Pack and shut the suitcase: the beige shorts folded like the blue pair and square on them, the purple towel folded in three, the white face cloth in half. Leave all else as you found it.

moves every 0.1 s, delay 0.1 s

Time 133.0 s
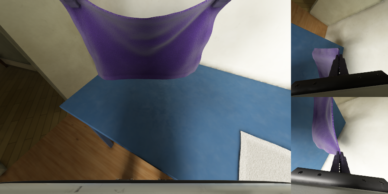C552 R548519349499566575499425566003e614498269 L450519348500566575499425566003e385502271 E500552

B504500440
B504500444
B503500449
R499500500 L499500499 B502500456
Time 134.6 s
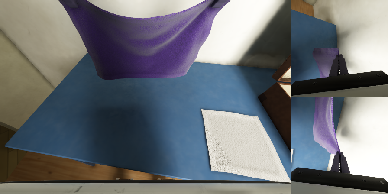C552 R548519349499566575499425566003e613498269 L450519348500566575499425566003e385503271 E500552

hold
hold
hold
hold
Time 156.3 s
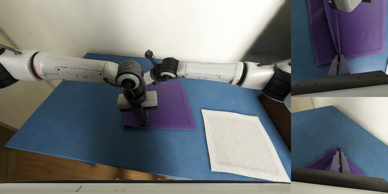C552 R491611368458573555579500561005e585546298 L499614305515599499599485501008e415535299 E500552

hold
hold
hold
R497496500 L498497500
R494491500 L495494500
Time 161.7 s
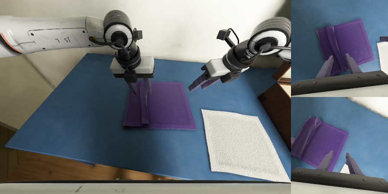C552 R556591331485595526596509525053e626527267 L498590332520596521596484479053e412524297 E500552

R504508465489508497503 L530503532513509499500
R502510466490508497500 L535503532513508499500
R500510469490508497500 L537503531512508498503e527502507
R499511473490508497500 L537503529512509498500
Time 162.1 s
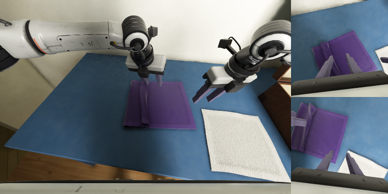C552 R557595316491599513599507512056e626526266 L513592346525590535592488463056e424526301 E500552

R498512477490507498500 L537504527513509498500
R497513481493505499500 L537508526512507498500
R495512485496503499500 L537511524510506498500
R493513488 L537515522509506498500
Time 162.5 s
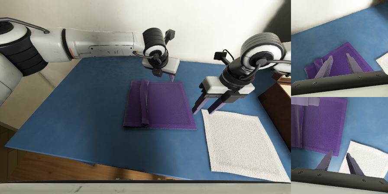C552 R556600308495600503600505503056e625527268 L529595357532583546587494451056e437530303 E500552

R492514491498501500500 L536519520508506499500
R491514494498501500500 L533521516508505499500
R491513496 L529520513507505498500
R493510499499501500500 L522516509505504498500
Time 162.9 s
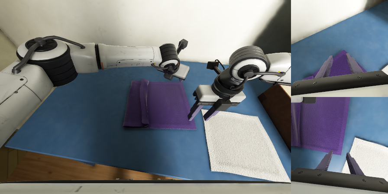C552 R552606304495600501600505501056e623529271 L543604365537577552583498444056e450538302 E500552

R495506500 L514511505504502499500
R497503500 L508506502
hold
hold
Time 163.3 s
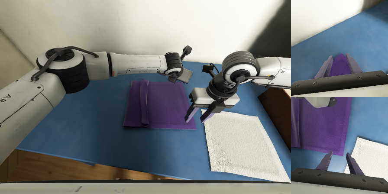C552 R551608305495600500600505500056e622530273 L547607367539575554582500442056e454541301 E500552

hold
R494497502500500500496 L493497499499500500497
R487494504500500500490 L486494498499500501492
R479492505 L478491499499500501500
R475491506500500500487 L474490498498500501487
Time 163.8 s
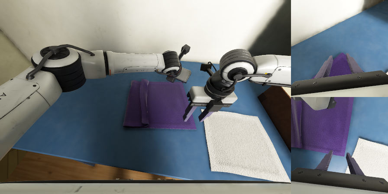C552 R547606306495600500600505500046e618529278 L543605366538576553582500442056e448539302 E500552

R473492506 L471489498498500501500e474486503
R472493505500500500494 L472490498498500502495
R472493506 L471491497498500502500
R472494506500500500494e476492518 L471492497497500501494
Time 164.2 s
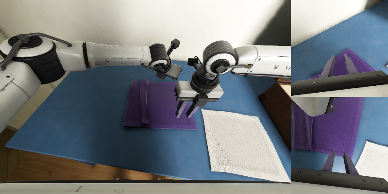C552 R535603308495600500600505500034e608527287 L531600365536578551582500442038e436533303 E500552

R472495506 L470493498497500501500
R472495507501500500493 L470494498498500502495
R472497506 L470496498498500502500
R472499505500500501496 L470498498498500502495
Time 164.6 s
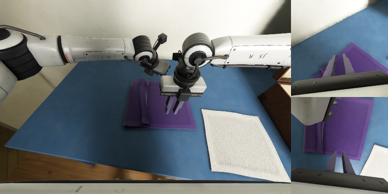C552 R522600311496600500600504500021e596524294 L517597364535580549582500442027e424531301 E500552

R472499505 L470499498
R472499505500500503497 L470500498499500500496
R472500505500500504500 L470500498
R473502504500500504497 L470501497499500500497e476496491
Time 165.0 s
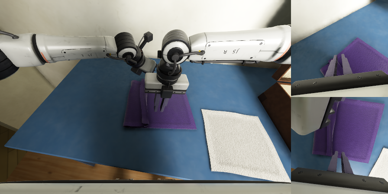C552 R510600313493600500600507500014e586525298 L504596363534581548582500442018e412530298 E500552

R473502503501500504500 L471501498
R474502502501500504500 L471501498500500501495
R473503502500500504500 L471501498
R473504502500500504495 L472502498500500500500
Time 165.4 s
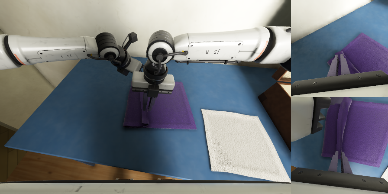C552 R498601314488599500599512500011e579527301 L490597362534581547581500442009e402529293 E500552

R475509501500500505500 L476504498
R479515501500500505500 L483506498
R488523501501500503500 L495510499
R496527500 L505514499500500500503
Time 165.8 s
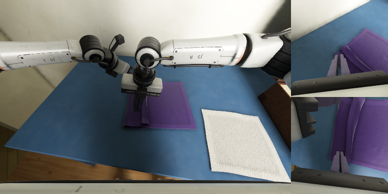C552 R488606315481598500598519500003e574532302 L481599361534581548581500442009e396531290 E500552

R505522500500500501500 L508519499500500500503
R513513501 L507522499500500500503
R521506500 L506521499500500500503e508506505
R528502500500500499500 L504518500500500500495e507505504
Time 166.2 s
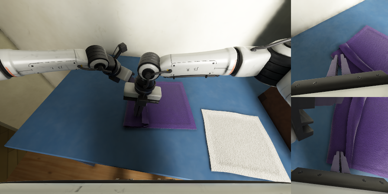C552 R491614315480598500598520500003e578536301 L485607361534581547581500442012e399535292 E500552

R533501500500500495500 L504513501e504507502
R534501500500500490500 L505510500
R533500500500500489500 L508506500
R532500499500500492500 L513504500
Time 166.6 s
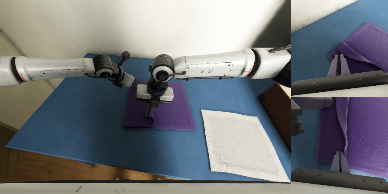C552 R505616315490599500599510501003e585534300 L487614361534581547581500442005e401539293 E500552

R531500499500500496500 L521502500
R529499498500500498509 L526501500
R528495495e523493489 L525500500
R526489493499500500517e524489487 L522499500
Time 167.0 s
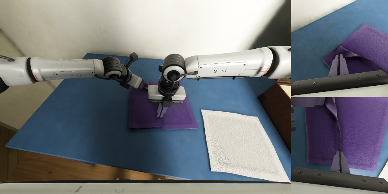C552 R519615314495600501600505500003e594531295 L496614361534581547581499442005e409540297 E500552

R523483493e523490486 L519499500e517499506
R523482492500500500508 L518499500e516496506
R524487492 L517500500500500500497e515499505
R526492492500500499509 L517500500
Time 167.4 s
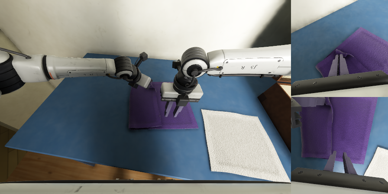C552 R529608311495600501600505500028e605527289 L505614361534581547581500442005e416539299 E500552

R528495492 L517500500
R529499492499500500510 L516500500500500500505
R529500493 L517500501
R527500493499500499505 L519499501501500500515
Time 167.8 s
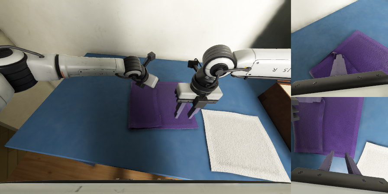C552 R542606307495600500600505500047e616528279 L512614361534581547581500442000e423540301 E500552

R520500494500500499500 L523497502502500499500
R513501496 L527493504503500498510
R508502498 L527488505504500497500
R505502499500500500503 L526483505504500497508
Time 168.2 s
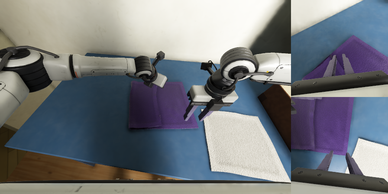C552 R550606305495600500600505500052e621528274 L523612362535579549582500442025e432541302 E500552

R503502499 L524481505503500498500
R502503499 L520483504503500498500
L514488503
R500501500 L508492502501500499500
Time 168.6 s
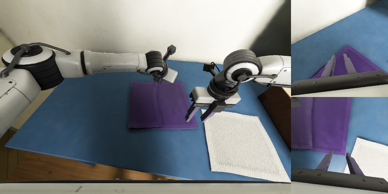C552 R551607305495600500600505500055e622529273 L533604364538576553581500442033e438539303 E500552

L504496501
L501499500500500500503
hold
hold
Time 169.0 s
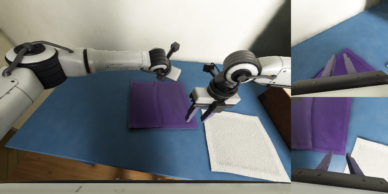C552 R551608305495600500600505500055e622529273 L534603365538575553582500442033e439539303 E500552

hold
hold
hold
hold
R500501500 L507501502
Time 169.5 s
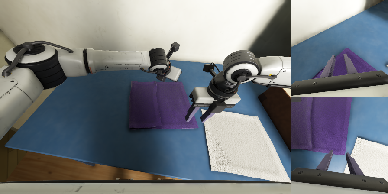C552 R551608305495600500600505500055e622529273 L534603365538575553581500442036e439539303 E500552

R501501501500500500494 L514502504501500500504e517499500
R503502501 L520503504
R504504500499500500488 L524505505500500500509
R503507500 L525510506
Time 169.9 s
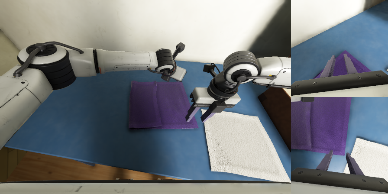C552 R552609305495600500600505500050e622529272 L542604367538575554582500442041e448540302 E500552

R503510501500500500492 L523513507501500499505
R503512501e501501499 L517516507
R502514500 L512517506
R501511500 L507515504
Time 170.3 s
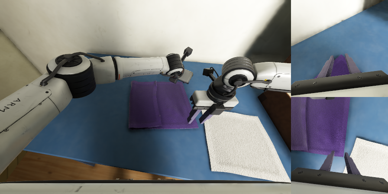C552 R553614305495600500600505500042e622531272 L550611370539575554582500442046e459545300 E500552

R501508500 L504510503
R501504500 L501505502
R500502500
hold
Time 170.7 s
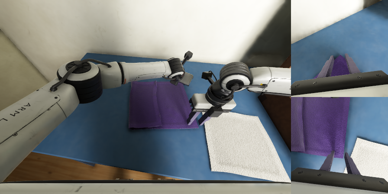C552 R554616305495600500600505500042e622532272 L551614370539575554582500442046e461547299 E500552

hold
L500500500
R500501500 L500502500
R500502500 L500503500
R500503500 L500504500
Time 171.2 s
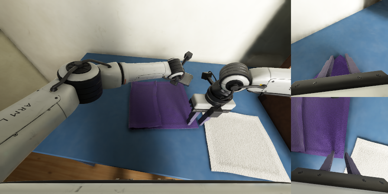C552 R554617305495600500600505500042e622532272 L551615370539575554582500442046e461547299 E500552

R500503500 L500504500
R500503500 L500504500
R500503500 L500504500
R500503500 L500504500
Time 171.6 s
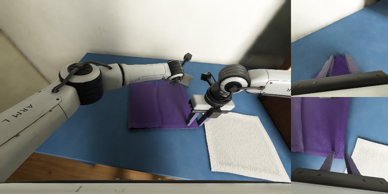C552 R554618305495600500600505500042e622532273 L551616370539575554582500442046e461548298 E500552

R500503500 L500505500
R500503500
R500503500 L500505499
hold
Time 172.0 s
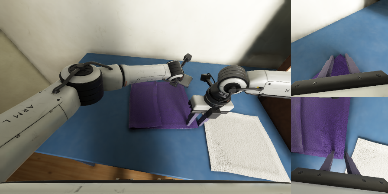C551 R554618305495600500600505500042e622533273 L551616371539574555582500442046e461549299 E500552

hold
R500502500500500500493 L500505500499500501492
hold
R499503500499500500490 L500506500499500500490
hold
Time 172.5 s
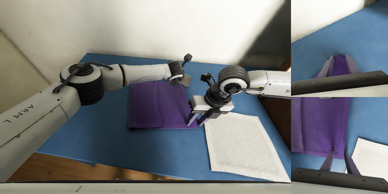C551 R553618305495600500600505500032e622533273 L552616371538574555582501442046e462549299 E500552

R500503500500500499490 L500505500
R499503500500500499490 L500505499499500501490
R500503500500500499496 L500506500499500501490
R500503500 L500505500499500500492
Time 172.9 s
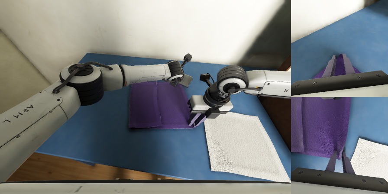C551 R553618306495600500600505501018e622533274 L552616371538574555581501442027e462549298 E500552

R500503500499500500493 L499505500499500500490
L499505500499499500493
R500503500500500499496 L499505500499499501491
L499505500499500501500
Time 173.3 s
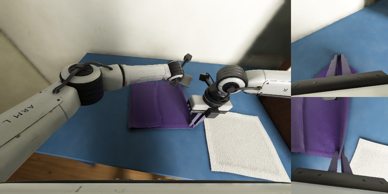C551 R552618306495600500600505500009e621533274 L552616371539574555582500442009e462549299 E500552

R499502499 L499505500499500500495
hold
R499503499
L499505500499500501500
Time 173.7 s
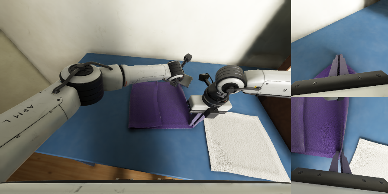C551 R552618306495600500600505501009e621533274 L552616370539574555582500442004e461549299 E500552

hold
hold
hold
hold
R496498499 L496500500
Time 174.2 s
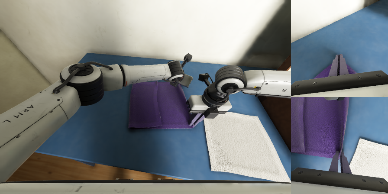C551 R552618306496600501600504500009e621533274 L552616370539574555582500442004e462549299 E500552

R493492499 L493494500
R489484499 L489487501
R486479499500500501495 L487480500
R484478499 L485479500
